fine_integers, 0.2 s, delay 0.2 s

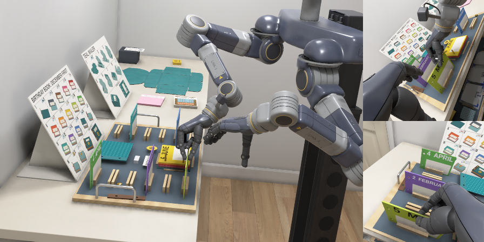R 442 155 117, 13 45 -88, 96 -29 -1, 0, tips 15 40 125, 16 56 126, 6 44 74, -10 40 66, -22 39 60. L 374 328 206, 14 -22 -97, -54 80 -26, 96, tips 15 12 123, 21 -106 124, 4 -106 125, -13 -107 122, -28 -104 102. Base. Camera 835 1600 763, -23 -91 -34, -97 22 7
44213,15548,11654,-22400,-16648,-5554,0,1510,3993,12502,1630,5556,12591,639,4374,7406,-982,4033,6591,-2154,3870,5989,37433,32787,20561,-8831,29148,-3820,9600,1504,1198,12309,2109,-10567,12423,398,-10620,12530,-1254,-10691,12154,-2813,-10437,10222,0,0,0

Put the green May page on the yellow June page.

44136,15491,13674,-22385,-16604,-5440,0,1814,6841,11117,2134,2944,11212,638,4374,7106,-982,4033,6291,-2054,3870,5689,37423,32792,20566,-8830,29148,-3814,9600,1502,1195,12310,2112,-10562,12425,398,-10616,12531,-1257,-10692,12153,-2815,-10435,10223,-11,20,1
